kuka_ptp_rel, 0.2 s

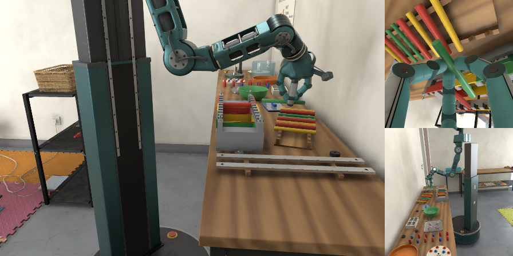R joints -35 10 102 34 -73 168, 356 330 139, -23 32 -92, -56 -81 -14, 10, tips 0 -12 151, 15 9 153, -9 5 150. Torso joints 767. Base. Camera 770 -505 355, -67 66 -33, 70 71 -1

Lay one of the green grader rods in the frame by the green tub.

PTP_REL {A1 0.46, A2 -5.49, A3 9.02, A4 4.54, A5 -1.25, A6 -5.37}
GRIP(0.0)
SET_thumb({thumb_x 0.0, thumb_y 1.2, thumb_z -1.2})
SET_index({index_x -1.0, index_y -1.0, index_z -1.1})
SET_middle({middle_x 1.1, middle_y -1.1, middle_z -1.1})
